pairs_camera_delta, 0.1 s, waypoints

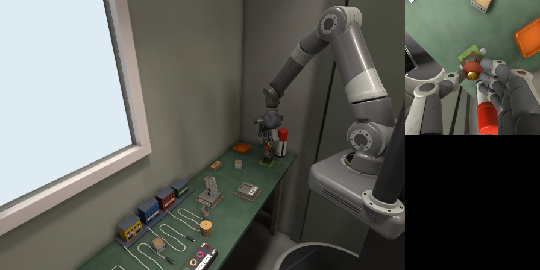R 359 41 1205, 4 91 42, -22 -40 89, 29, tips 0 -27 176, 30 24 178, 0 25 178, -30 25 178. Camera 1361, -5 -91 -42

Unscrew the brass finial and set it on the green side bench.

position x=+0 y=+0 z=+0 rotation rx=+0.0 ry=-0.9 rz=-0.4 grip=-12 thumb thumb_x=+0 thumb_y=+5 thumb_z=+0 index index_x=+0 index_y=-5 index_z=+0 middle middle_x=+0 middle_y=-6 middle_z=+0 ring ring_x=+0 ring_y=-5 ring_z=+0
